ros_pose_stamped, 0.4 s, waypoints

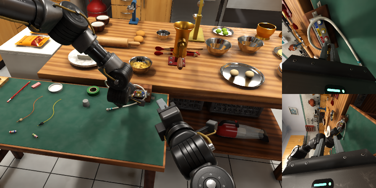R 513 37 257, 40 88 -25, 21 -36 -91, 30. L 595 347 53, 54 53 -65, -76 -1 -65, 11. Camera 194 -265 683, 47 60 -65, 80 -60 2
right_pose: {position: {x: 0.5125, y: 0.0372, z: 0.2575}, orientation: {x: -0.790, y: 0.035, z: -0.231, w: 0.566}}
right_gripper: {position: 0.0302}
left_pose: {position: {x: 0.5947, y: 0.3473, z: 0.0525}, orientation: {x: -0.709, y: 0.566, z: -0.051, w: 0.417}}
left_gripper: {position: 0.0106}

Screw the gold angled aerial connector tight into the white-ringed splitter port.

right_pose: {position: {x: 0.5125, y: 0.0375, z: 0.2576}, orientation: {x: -0.791, y: 0.034, z: -0.231, w: 0.566}}
left_pose: {position: {x: 0.5938, y: 0.3493, z: 0.0532}, orientation: {x: -0.644, y: 0.638, z: -0.001, w: 0.422}}
left_gripper: {position: 0.0256}
